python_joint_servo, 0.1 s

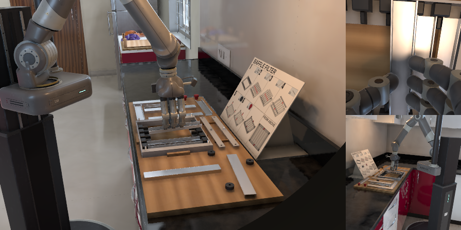R joints -29 27 -2 120 -7 36 66, 481 216 95, 4 2 -100, 65 -76 1, 11, tips 0 -19 176, 30 15 178, 0 15 178, -30 15 178. Torso joints 814. Base. Camera 1110 -828 586, -48 80 -36, 86 50 -3
arm.servo_j([-0.498, 0.470, -0.030, 2.086, -0.129, 0.626, 1.144])
arm.gripper.move(0.011)
arm.move_thumb(0.000, -0.019, 0.176)
arm.move_index(0.030, 0.015, 0.178)
arm.move_middle(0.000, 0.015, 0.178)
arm.move_ring(-0.030, 0.015, 0.178)
torso.move(0.814)
base.move(0.000, 0.000, 0.000)

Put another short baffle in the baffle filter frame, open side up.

arm.servo_j([-0.498, 0.488, -0.023, 2.093, -0.110, 0.589, 1.152])
arm.gripper.move(0.000)
arm.move_thumb(0.000, -0.009, 0.172)
arm.move_index(0.030, 0.010, 0.176)
arm.move_middle(0.000, 0.010, 0.176)
arm.move_ring(-0.030, 0.010, 0.176)
